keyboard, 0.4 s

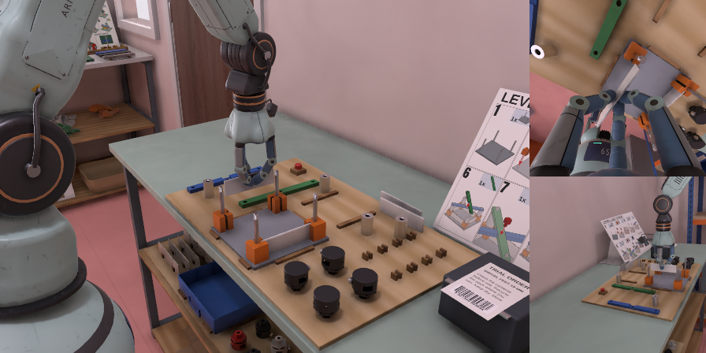R -40 406 862, -3 100 4, 53 5 -84, 2, tips 0 -11 147, 7 5 145, -5 5 146. Base. Camera 517, -1 42 91, 100 3 0

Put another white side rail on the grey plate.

> a1 f24 s1 i1 x2 middle -2 1 1
